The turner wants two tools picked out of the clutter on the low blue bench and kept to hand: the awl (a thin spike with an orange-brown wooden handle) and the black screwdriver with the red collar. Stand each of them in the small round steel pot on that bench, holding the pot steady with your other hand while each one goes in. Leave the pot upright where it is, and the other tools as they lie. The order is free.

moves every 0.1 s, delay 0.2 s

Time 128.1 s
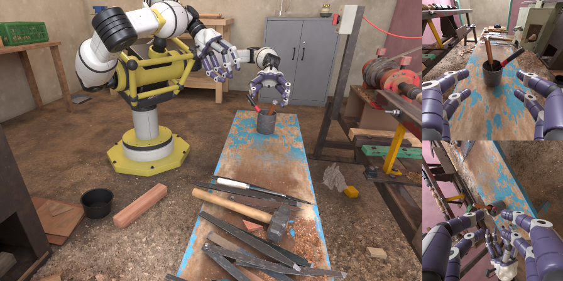C527 R519565563559570459457570557042t529467734i529534735m471534735r471466735e414514493 L572601572481541411402500521124t530575734i529425734m471425735r471575734e580574765

hold
hold
hold
hold
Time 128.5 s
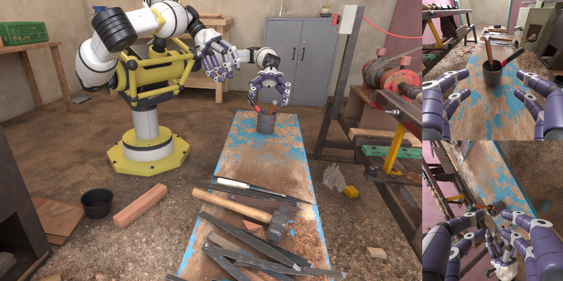C527 R519565563559570459457570557042t529467734i529534735m471534735r471466735e414514493 L572601572481541411402500521124t530575734i529425734m471425735r471575734e580574765

done
